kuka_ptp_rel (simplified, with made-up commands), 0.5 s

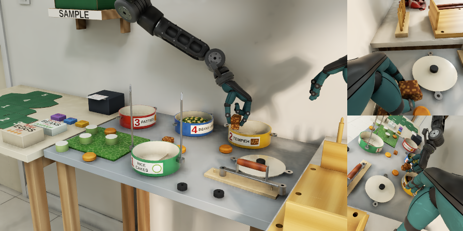R joints -4 76 -34 122 94 -48 -69, 299 -259 1002, 0 0 -100, 0 100 0, 96, tips 15 -12 123, 21 106 124, 4 106 125, -13 107 122. L joints 37 42 -91 97 69 -30 1, 298 49 864, -40 -14 -91, -54 83 11, 13, tips 15 -26 124, 15 -65 126, 7 -44 69, -10 -41 61. Torso joints 566. Base. Camera -697 -626 1294, 68 66 -33, 70 -72 0

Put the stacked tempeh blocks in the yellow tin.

L: PTP_REL {A1 -21.18, A2 -3.25, A3 22.41, A4 3.72, A5 -43.88, A6 -6.27, A7 48.18}
L: GRIP(0.0)
